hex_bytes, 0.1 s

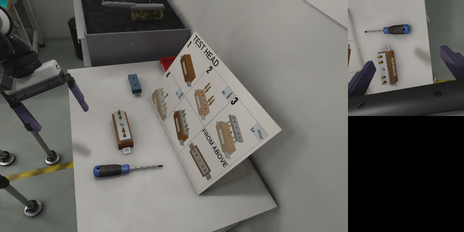R -221 431 326, 40 88 -26, -88 28 -39, 110. Camera 617, 10 77 63, 99 -13 0

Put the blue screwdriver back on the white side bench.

done
